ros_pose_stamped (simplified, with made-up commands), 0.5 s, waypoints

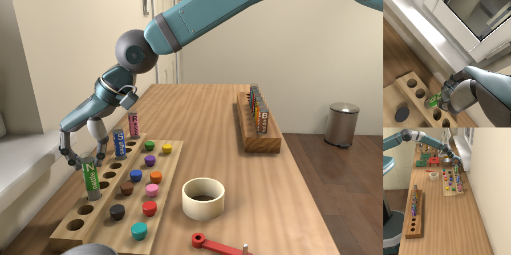R 685 423 115, 0 0 -100, 84 55 0, 20, tips 15 29 124, 24 64 125, 6 64 125. Base. Camera 257 750 394, 46 -80 -39, -87 -50 -1
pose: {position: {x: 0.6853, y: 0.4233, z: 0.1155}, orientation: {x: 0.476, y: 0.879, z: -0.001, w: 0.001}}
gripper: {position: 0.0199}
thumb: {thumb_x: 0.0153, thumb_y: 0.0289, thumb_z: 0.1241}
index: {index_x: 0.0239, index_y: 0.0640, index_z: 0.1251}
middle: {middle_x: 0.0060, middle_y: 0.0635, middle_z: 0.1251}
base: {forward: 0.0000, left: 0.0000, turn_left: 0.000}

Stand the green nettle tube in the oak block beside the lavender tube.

pose: {position: {x: 0.6809, y: 0.3792, z: 0.1652}, orientation: {x: 0.498, y: 0.867, z: 0.000, w: 0.002}}
gripper: {position: 0.0045}
thumb: {thumb_x: 0.0163, thumb_y: 0.0440, thumb_z: 0.1202}
index: {index_x: 0.0227, index_y: 0.0571, index_z: 0.1234}
middle: {middle_x: 0.0061, middle_y: 0.0556, middle_z: 0.1223}
